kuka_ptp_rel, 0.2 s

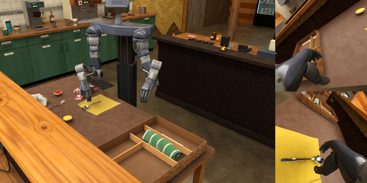R joints -27 8 22 109 20 -85 -35, 437 -86 77, 2 1 -100, 73 68 2, 57, tips 15 11 124, 23 83 126, 6 83 125, -10 40 66, -22 39 60. L joints 58 31 -24 105 38 -101 -26, 448 383 173, 0 0 -100, -98 18 0, 75, tips 16 -2 124, 21 -92 125, 4 -92 125, -12 -93 121, -28 -94 108. Torso joints 649. Base. Camera 1871 869 964, -84 -32 -44, -36 93 0

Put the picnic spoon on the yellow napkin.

R: PTP_REL {A1 2.20, A2 2.88, A3 0.75, A4 -4.11, A5 3.42, A6 -2.66, A7 -8.60}
L: GRIP(75.6)
